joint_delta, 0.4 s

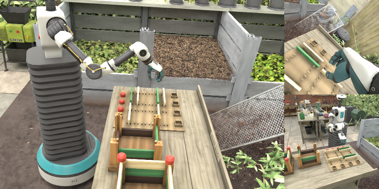R joints 36 35 87 31 -89 6, 555 -459 237, -4 3 -100, 99 -15 -4, 28, tips 15 25 124, 21 68 125, 4 69 125, -12 68 122, -28 71 109. Torso joints 457. Base. Camera -39 -1827 1045, 30 79 -53, 94 -32 5

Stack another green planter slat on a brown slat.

R496406432399580483500t500500500i500501500m500500500r500500500l500500500 B500500500
